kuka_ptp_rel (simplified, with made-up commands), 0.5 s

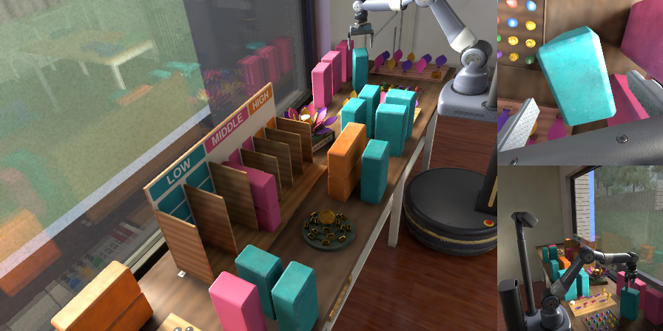R joints 6 48 47 0 85 58, 640 -60 261, -1 0 -100, 90 44 -1, 105. Torso joints 576. Base. Camera -93 1962 1094, 52 -61 -60, -82 -55 -16

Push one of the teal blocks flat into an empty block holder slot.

PTP_REL {A1 0.24, A2 2.06, A3 4.21, A4 -0.19, A5 -6.39, A6 -0.48}
GRIP(100.6)
